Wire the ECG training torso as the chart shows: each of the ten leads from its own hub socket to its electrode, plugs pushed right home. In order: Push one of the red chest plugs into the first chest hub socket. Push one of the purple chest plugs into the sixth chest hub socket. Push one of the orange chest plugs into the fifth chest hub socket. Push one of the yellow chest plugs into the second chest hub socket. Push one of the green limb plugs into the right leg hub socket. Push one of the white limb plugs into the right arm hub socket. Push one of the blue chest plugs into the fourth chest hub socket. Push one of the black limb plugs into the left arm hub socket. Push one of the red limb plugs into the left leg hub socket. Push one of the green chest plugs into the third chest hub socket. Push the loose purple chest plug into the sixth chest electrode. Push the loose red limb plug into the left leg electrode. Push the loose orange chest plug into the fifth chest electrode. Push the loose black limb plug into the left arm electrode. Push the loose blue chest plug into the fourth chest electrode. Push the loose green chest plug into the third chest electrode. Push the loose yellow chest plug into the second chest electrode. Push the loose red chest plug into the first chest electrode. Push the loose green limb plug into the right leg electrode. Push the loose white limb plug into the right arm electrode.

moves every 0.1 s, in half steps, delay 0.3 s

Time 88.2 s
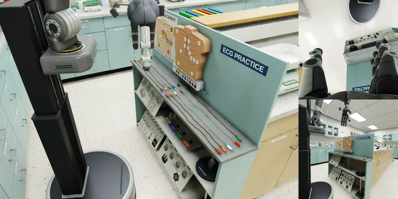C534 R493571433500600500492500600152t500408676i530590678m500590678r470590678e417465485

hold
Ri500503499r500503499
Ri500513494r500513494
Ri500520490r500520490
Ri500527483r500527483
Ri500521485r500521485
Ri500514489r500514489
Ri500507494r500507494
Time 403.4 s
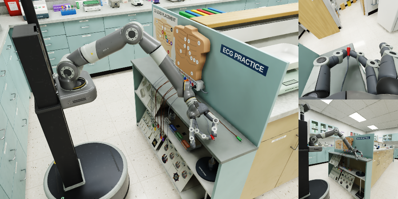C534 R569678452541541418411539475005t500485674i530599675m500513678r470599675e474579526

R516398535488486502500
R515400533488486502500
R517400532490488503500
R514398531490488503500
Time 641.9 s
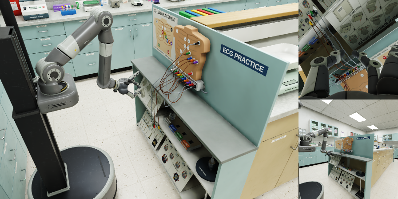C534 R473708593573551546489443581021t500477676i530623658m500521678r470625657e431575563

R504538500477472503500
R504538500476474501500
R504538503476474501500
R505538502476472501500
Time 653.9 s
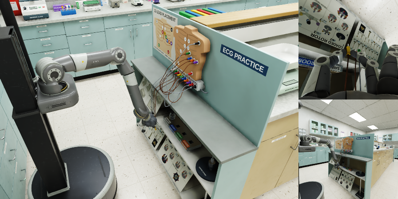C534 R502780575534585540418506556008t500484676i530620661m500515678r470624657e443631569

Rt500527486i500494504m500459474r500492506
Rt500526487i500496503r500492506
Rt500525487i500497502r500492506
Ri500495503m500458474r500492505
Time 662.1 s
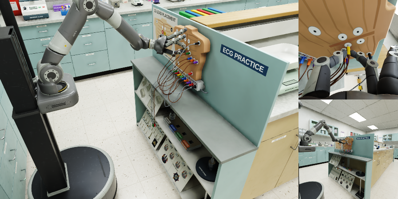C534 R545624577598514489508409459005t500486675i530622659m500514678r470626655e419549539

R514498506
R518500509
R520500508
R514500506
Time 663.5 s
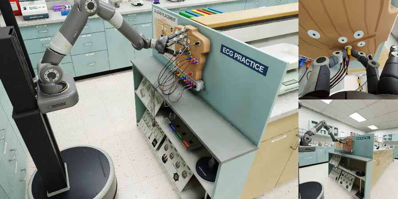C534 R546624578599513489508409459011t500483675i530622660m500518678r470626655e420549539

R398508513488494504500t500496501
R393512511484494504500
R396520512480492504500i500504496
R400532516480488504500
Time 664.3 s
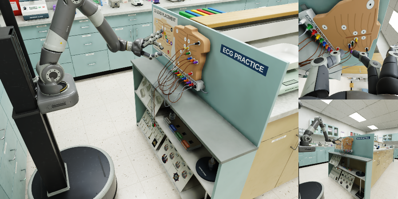C534 R505632584599516499516403481022t500477676i530621660m500522678r470625656e403540539

R449586520473476505500
R449586520471474506500
R448584521471474506500
R449584523473476505500
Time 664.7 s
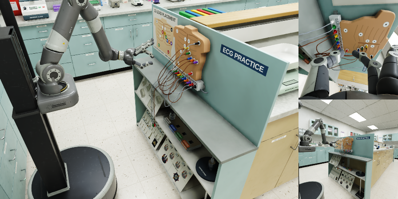C534 R492651589597521513521402505022t500477676i530621660m500522678r470625656e408545545

R450584522474476507500
R450584522473476505500
R451584519473476505500
R454582520473474505500e529546534
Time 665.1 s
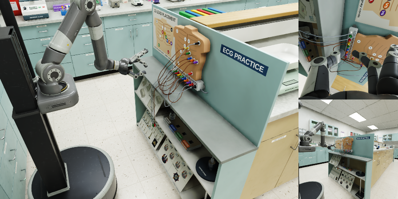C534 R481670594592529526521407530022t500477676i530621660m500522678r470625656e414553554

R461576516473474505500
R473570512475474504500
R484560508474474502500
R493552504476472501500
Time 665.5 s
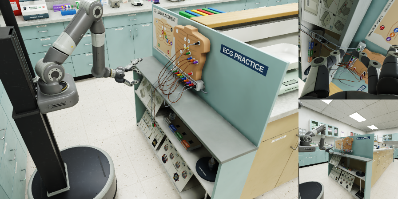C534 R471688599585538535516416552022t500477676i530621660m500522678r470625656e420564563

R499546503476472501500
R504542500475472500500
R504542500475472500500
R504540500476472501500
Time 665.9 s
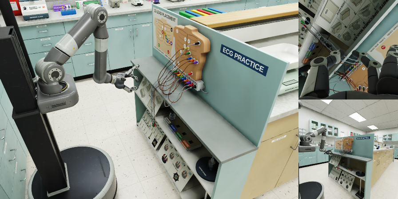C534 R468700600577546544503428570022t500477676i530621660m500522678r470625656e424570566

R503540501476472501500
R505540502477474499500
R505540502477474499500
R505540502475472500500
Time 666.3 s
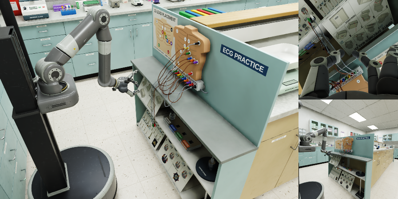C534 R469710601567554550486443581022t500477676i530621660m500522678r470625656e426574567

R504538500475472500500
R505538502475474500500
R504540503475474500500
R504540503475472500500
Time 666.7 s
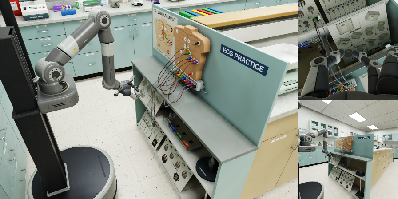C534 R470719601557563552467459585022t500477676i530621660m500522678r470625656e426577570

R505540502475472500500
R505542502475474500500
R505544502475474500500
R506548503477472499500
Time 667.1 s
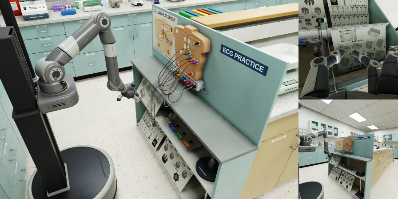C534 R471729602547572550448476582022t500477676i530621660m500522678r470625656e425581574

R513558502477472499500
R517570502478472498500
R521582500481474499500
R524586499486476499500
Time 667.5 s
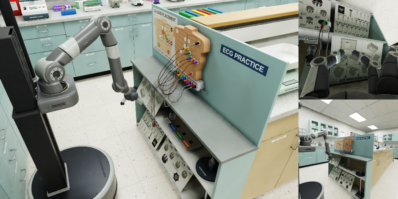C534 R473740602538581545431492572022t500477676i530621660m500522678r470625656e425588578

R521572498490480498500
R514550497493486499500
R508524498
hold
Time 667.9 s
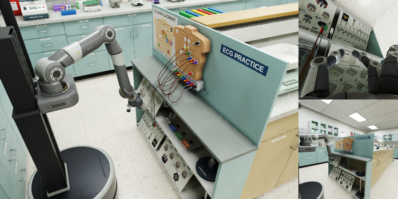C534 R477758602531585542419500558022t500477676i530621660m500522678r470625656e430604581

R500498500500500500500
hold
hold
R497488499503506501500
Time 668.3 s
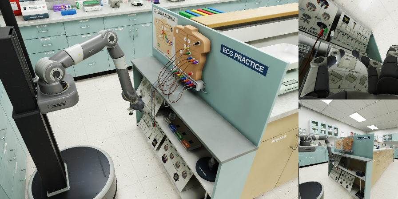C534 R478762602530586542417501556022t500477676i530621660m500522678r470625656e431607581

R494474497505514502500
R493460495509522504500
R492450493513528507500
R492444493515532508500
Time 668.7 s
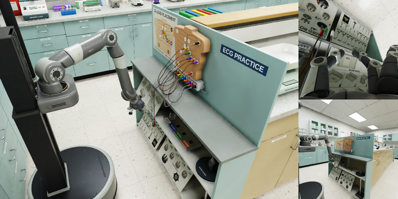C534 R478759602531585542420500560022t500477676i530621660m500522678r470625656e430605581

R490442494515534508500
R490442494513534507500
R490442494514532506500
R492442493515532508500
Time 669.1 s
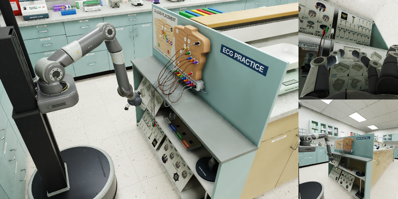C534 R476747600537583543437488577022t500477676i530621660m500522678r470625656e430593577

R494442492515532508500
R495444491517532507500
R497446490517532507500
R502448490517532507500
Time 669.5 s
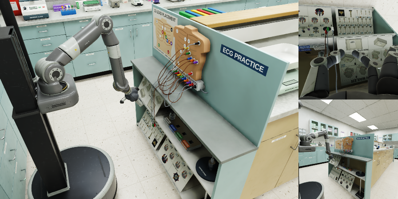C534 R474733599543580542460476588022t500477676i530621660m500522678r470625656e427581572

R503450489518532504500
R503452489518530504500
R503452489519530506500
R506452490521532505500
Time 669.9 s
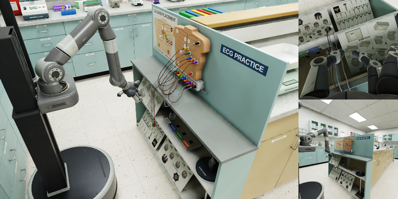C534 R474721596550576541484462591022t500477676i530621660m500522678r470625656e425571566

R504452491520532503500
R503452489518530504500
R503452489519530506500
R505452488519532506500
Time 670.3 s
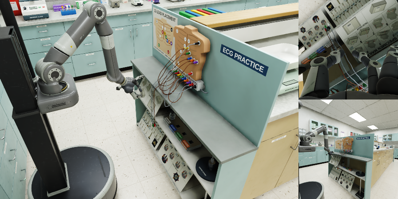C534 R475711594557572539508448585022t500477676i530621660m500522678r470625656e422563560

R506452490518532504500
R507454492518530504500
R513456491518530504500
R527460491520530503500
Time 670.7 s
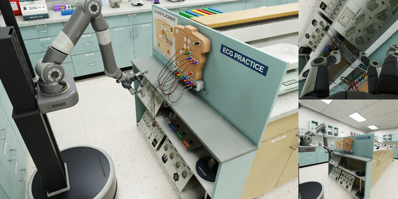C534 R476700591563570535529437572022t500477676i530621660m500522678r470625656e417555555

R538464491522530502500
R553470493522530502500
R563476494522530502500
R567480494522530502500
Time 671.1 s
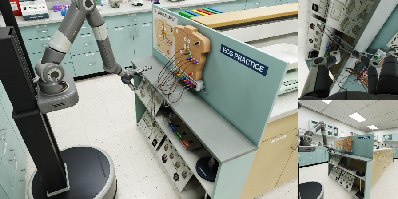C534 R482691589569566530546429553022t500477676i530621660m500522678r470625656e413550550

R567482494521528500500
R558484494518524500500
R550488496514520501500
R538502503509512500500
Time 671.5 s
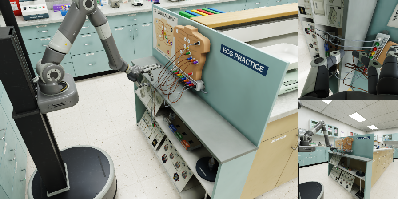C534 R497686588574563525557423528022t500477676i530621660m500522678r470625656e416551548

R528516506
R519522506
R512522505
R508518503
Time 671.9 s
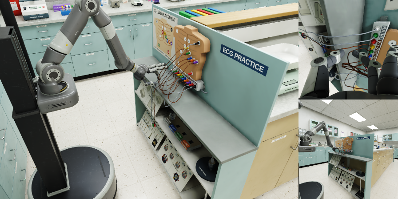C534 R506686588576562522559421517022t500477676i530621660m500522678r470625656e420554549

R504514500
R501508497
R503502496
R504502491
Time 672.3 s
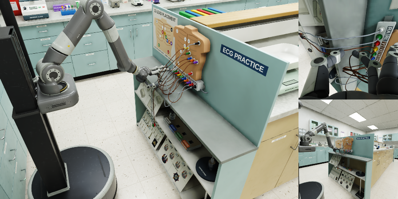C534 R508690589576562522559421517022t500477676i530621660m500522678r470625656e423557550

R508500485
R510500484t500499501
R511500483
R510500484
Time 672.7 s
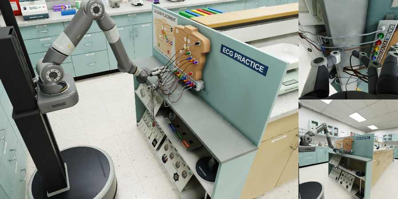C534 R509690586576562522559421517022t500477676i530621660m500522678r470625656e424557549

R507500487t500499500
R501496493
R494490497
R483478498
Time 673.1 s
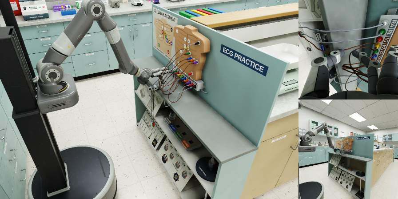C534 R511690583576562522559421517022t500477676i530621660m500522678r470625656e425557547

R475472500
R482482500
hold
hold
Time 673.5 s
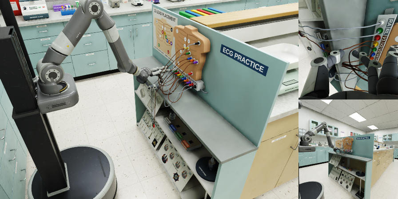C534 R507686583576561522559421517023t500476676i530621660m500522678r470625656e421553546

R500498500
hold
hold
hold
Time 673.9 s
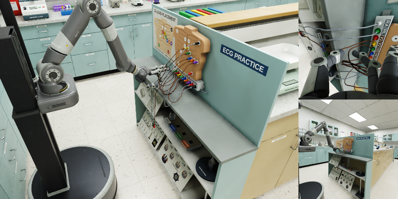C534 R507686583576562522559421517023t500476676i530621660m500522678r470625656e421553546

hold
hold
hold
hold
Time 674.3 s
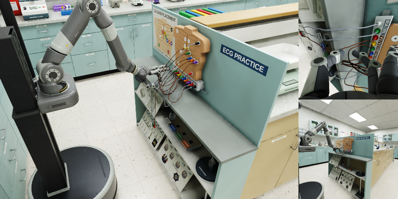C534 R507686583576562522559421517023t500476676i530621660m500522678r470625656e421553546

hold
hold
hold
hold
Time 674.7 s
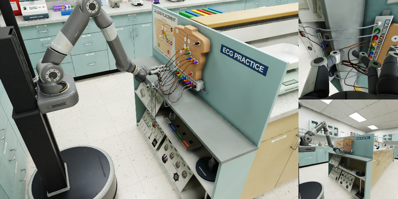C534 R507686583576562522559421517023t500476676i530621660m500522678r470625656e421553546

hold
hold
hold
hold
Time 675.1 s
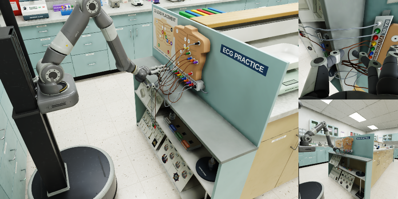C534 R507686583576562522559421517023t500476676i530621660m500522678r470625656e421553546

hold
hold
hold
hold
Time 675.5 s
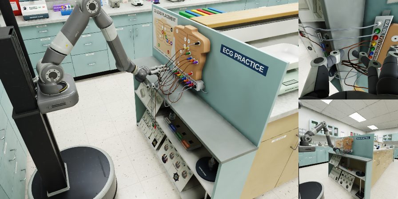C534 R507686583576562522559421517023t500476676i530621660m500522678r470625656e421553546

R480496497
R458492493498498501500
R435494496493492499500
R425504499488484499500
R434516508483476498500
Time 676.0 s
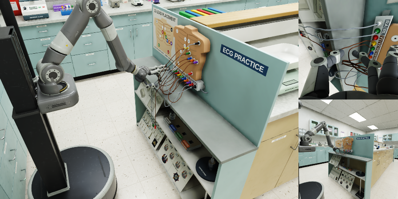C534 R504685582576562522559421517023t500476676i530621660m500522678r470625656e418551545

R448524514478472498500e497502508
R457528518478472500500
R462530518478470500500
R466532518478470498500
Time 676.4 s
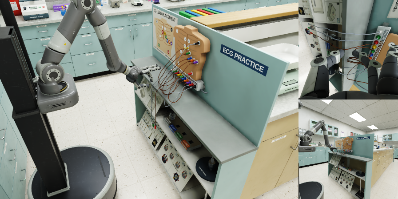C534 R489687583573563526554423534023t500476676i530621660m500522678r470625656e415549547

R472534515478470498500
R478536514478470498500
R485542510480470497500
R491544509482468496500
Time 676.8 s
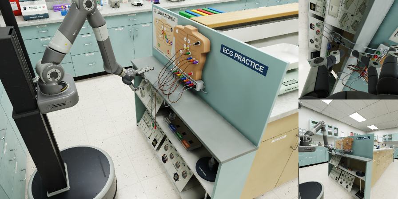C534 R481694587567567531543431558023t500476676i530621660m500522678r470625656e415552551

R496546509482468496500
R495546507481468494500
R495546507481468494500
R497546508482470496500
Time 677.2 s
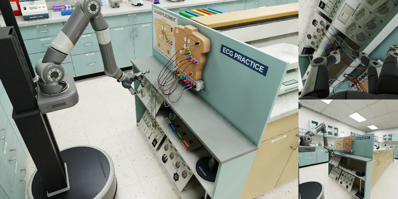C534 R478703590562570536524440576023t500476676i530621660m500522678r470625656e420558556

R497546508482470496500
R497544508481468494500
R497546506481468494500
R497546508482468496500
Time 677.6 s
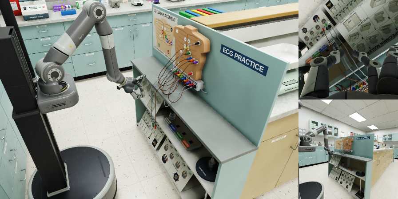C534 R476715592555574540499453588023t500476676i530621660m500522678r470625656e425566561

R497546508482470496500
R497548508481470494500
R500550509481468494500
R503554510484468495500
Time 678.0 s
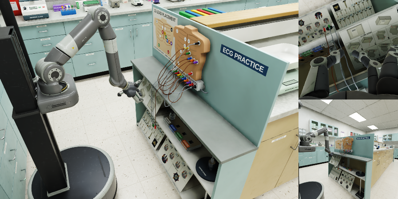C534 R476724594549577541477465591023t500476676i530621660m500522678r470625656e427574566

R505556509486468494500
R505558509485468492500
R506560511485466492500
R507562510486466494500
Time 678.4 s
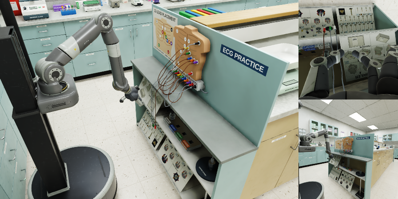C534 R476736596542581542454479586023t500476676i530621660m500522678r470625656e430585572

R507562510486468494500
R507558510487470493500
R506554511487470493500
R505544506488476495500
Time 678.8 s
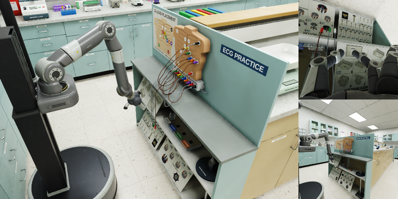C534 R477750598535583542432492573023t500476676i530621660m500522678r470625656e431598577

R505530504491484496500
R502514504496492497500
hold
hold
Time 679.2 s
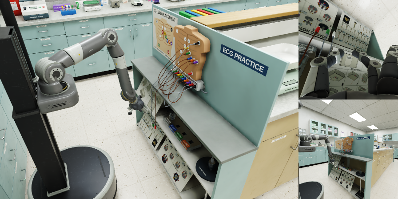C534 R479761600531586541418501558023t500476676i530621660m500522678r470625656e431608581

hold
hold
R508508485
R518520466
R528530447
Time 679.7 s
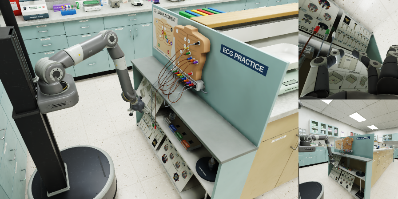C534 R479762600530586541417502556023t500476676i530621660m500522678r470625656e431608581

R537538433501500502500
R541544424
R544544420
R541540427
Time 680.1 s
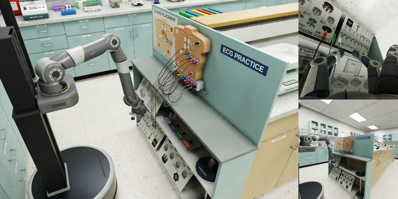C534 R484769590530586541417502556023t500476676i530621660m500522678r470625656e438615575

R537536442
R533528472498500501500
R530518500
R528508519
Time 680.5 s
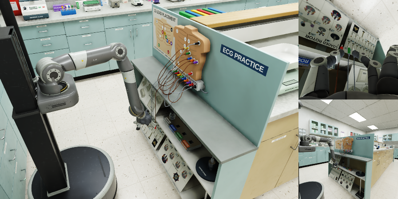C534 R494778574530586542417501556023t500476676i530621660m500522678r470625656e447625564

R523506526
R521506527
R517504525
R510502515
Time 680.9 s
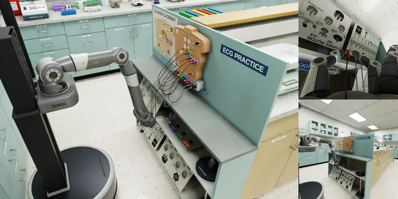C534 R500781577529586541417501556023t500476676i530621660m500522678r470625656e448628562

hold
hold
hold
hold
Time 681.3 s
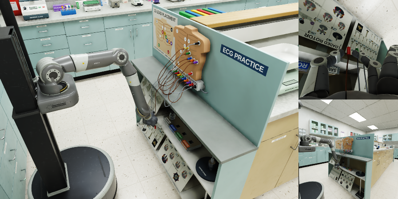C534 R502782580529587541417502556023t500476676i530621660m500522678r470625656e448630563

R500498500502500499500t500505500i500504497m500495500
R497496499
Rt500505500m500495500
Rt500505500m500494500
Rt500505500m500495500
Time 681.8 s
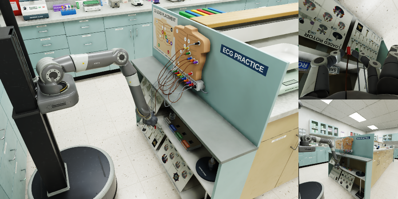C534 R502781580530586541417501556015t500479676i530624658m500518678r470625656e448629563

Rt500505500m500494500
Rt500505498i500499501m500491496r500499502
Rt500515493i500495505m500475487r500496504
Rt500525486i500493506m500461476r500493506
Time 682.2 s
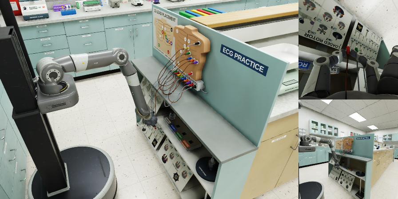C534 R502781580530586541417501556009t500483676i530625657m500515679r470625656e448629563

Rt500527485i500492507m500459474r500493506
Rt500527486i500491507m500458474r500492506
Ri500493505r500492506
Ri500494504r500492506
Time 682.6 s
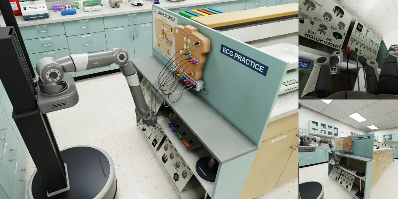C534 R502781580530586541417501556005t500485675i530617664m500513678r470619662e448629563

Ri500496503r500492505
R498498496i500496503r500492505
R489492483r500492505
R478482471503502501500i500499500r500492505
